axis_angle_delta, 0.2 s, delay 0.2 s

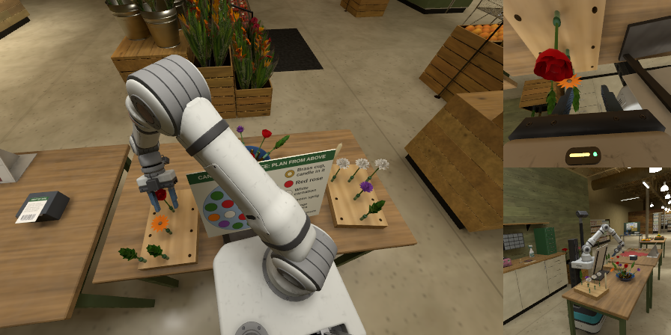R 342 353 211, -62 -3 -78, -7 -99 10, 53. Base. Head -14 54. Camera -5 133 830, 57 -14 -81, -24 -97 0

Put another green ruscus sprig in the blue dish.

position: -4.5 8.9 -0.2; rotation: 0.40 0.92 -0.04 14.8
